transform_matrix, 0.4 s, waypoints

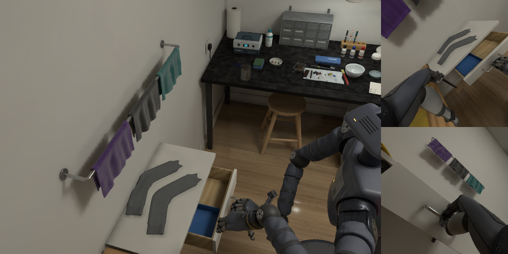R 515 4 46, 88 0 -47, 47 3 88, 0, tips 16 42 123, 20 52 124, 6 50 124, -12 55 122, -28 54 110. L 441 260 327, 0 0 -100, -99 16 0, 96, tips 15 12 123, 21 -106 124, 4 -106 125, -13 -107 122, -28 -104 102. Base. Camera 321 918 1458, 28 -68 -68, -94 -33 -6
right matrix: -0.012 0.467 0.884 0.515 1.000 0.028 -0.001 0.004 -0.026 0.884 -0.467 0.046; gripper: 0.000; thumb: 0.016 0.042 0.123; index: 0.020 0.052 0.124; middle: 0.006 0.050 0.124; ring: -0.012 0.055 0.122; little: -0.028 0.054 0.110
left matrix: -0.165 -0.986 -0.001 0.441 -0.986 0.165 -0.001 0.260 0.001 0.001 -1.000 0.327; gripper: 0.096; thumb: 0.015 0.012 0.123; index: 0.021 -0.106 0.124; middle: 0.004 -0.106 0.125; ring: -0.013 -0.107 0.122; little: -0.028 -0.104 0.102
base: 0.000 0.000 0.000

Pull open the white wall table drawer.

right matrix: -0.017 0.471 0.882 0.494 1.000 0.008 0.015 0.004 0.000 0.882 -0.471 0.049; thumb: 0.021 0.078 0.100; index: 0.020 0.032 0.114; middle: 0.005 0.040 0.118; ring: -0.012 0.049 0.119; little: -0.027 0.050 0.109
left matrix: -0.165 -0.986 0.001 0.440 -0.986 0.165 0.000 0.260 -0.001 -0.001 -1.000 0.328
